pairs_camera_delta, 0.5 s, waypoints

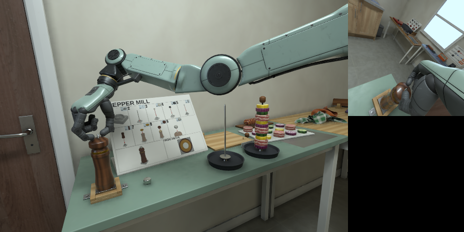R -229 68 507, 6 98 19, -59 19 -79, 7, tips 23 39 128, 23 77 130, 8 52 88, -14 48 79. Base. Camera 325, -6 -98 -19

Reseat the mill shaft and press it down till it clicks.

position x=-1 y=-6 z=-1 grip=-1 thumb thumb_x=-1 thumb_y=-1 thumb_z=+1 index index_x=+0 index_y=-2 index_z=+0 middle middle_x=+0 middle_y=+0 middle_z=+0 ring ring_x=+0 ring_y=+0 ring_z=+1
